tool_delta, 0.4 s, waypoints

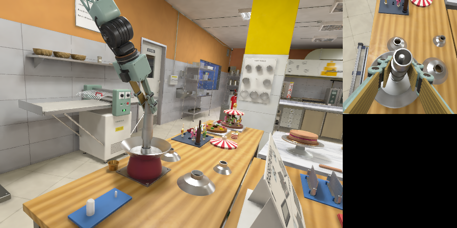R -91 146 846, 33 83 44, 80 -1 -60, 38. Camera 1344, 2 20 98, 100 -9 0

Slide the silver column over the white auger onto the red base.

R486499520500499500488
